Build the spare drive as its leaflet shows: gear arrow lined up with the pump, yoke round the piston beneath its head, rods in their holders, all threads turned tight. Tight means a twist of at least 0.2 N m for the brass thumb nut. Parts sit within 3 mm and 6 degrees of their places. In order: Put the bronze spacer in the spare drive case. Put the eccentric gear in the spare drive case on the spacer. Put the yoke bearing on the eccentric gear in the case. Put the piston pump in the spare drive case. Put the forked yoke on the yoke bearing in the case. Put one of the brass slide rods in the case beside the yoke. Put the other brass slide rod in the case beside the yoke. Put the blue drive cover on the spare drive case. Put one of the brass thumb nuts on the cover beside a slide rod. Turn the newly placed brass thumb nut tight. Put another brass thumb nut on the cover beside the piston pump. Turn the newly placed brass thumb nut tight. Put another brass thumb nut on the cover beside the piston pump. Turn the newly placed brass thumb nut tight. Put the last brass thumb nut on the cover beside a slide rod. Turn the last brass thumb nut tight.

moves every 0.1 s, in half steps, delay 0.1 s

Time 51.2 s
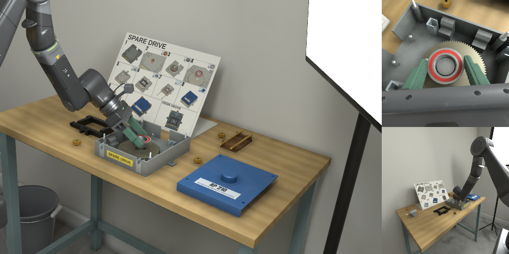C524 R476664591571571496494500400061e404545559

R498508499
R498508499
R497508497
R497508497
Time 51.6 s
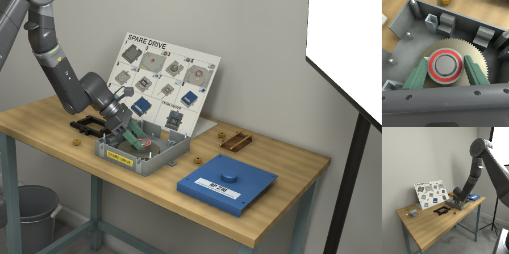C524 R476666591571571496494500400061e405546560

R497506500
hold
hold
R498502499500502500513
